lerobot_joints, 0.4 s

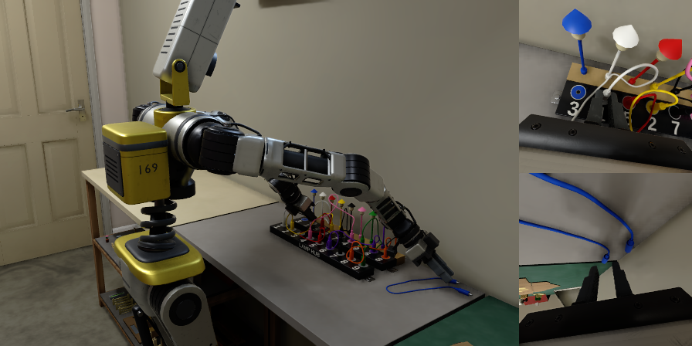R joints 77 25 -124 48 52 -61 -65, 618 -403 44, 36 -65 -67, 87 48 0, 24. L joints 82 23 -122 83 31 -49 102, 584 123 49, 67 1 -74, 2 -100 0, 11. Torso joints 472. Base. Camera -415 -1078 643, 53 81 -27, 84 -55 -1
{"right_j1.pos": 77.0, "right_j2.pos": 24.7, "right_j3.pos": -124.3, "right_j4.pos": 48.1, "right_j5.pos": 52.1, "right_j6.pos": -60.6, "right_j7.pos": -65.0, "right_grip.pos": 22, "left_j1.pos": 81.7, "left_j2.pos": 22.6, "left_j3.pos": -122.4, "left_j4.pos": 83.3, "left_j5.pos": 30.7, "left_j6.pos": -48.6, "left_j7.pos": 101.6, "left_grip.pos": 10, "t1.pos": 471.8, "forward.pos": 0.0, "left.pos": 0.0, "turn_left.pos": 0.0}

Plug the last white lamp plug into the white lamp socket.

{"right_j1.pos": 76.8, "right_j2.pos": 24.4, "right_j3.pos": -124.2, "right_j4.pos": 47.3, "right_j5.pos": 52.3, "right_j6.pos": -60.4, "right_j7.pos": -65.5, "right_grip.pos": 22, "left_j1.pos": 80.0, "left_j2.pos": 22.2, "left_j3.pos": -122.5, "left_j4.pos": 81.2, "left_j5.pos": 31.4, "left_j6.pos": -46.9, "left_j7.pos": 100.7, "left_grip.pos": 0, "t1.pos": 471.5, "forward.pos": 0.0, "left.pos": 0.0, "turn_left.pos": 0.0}
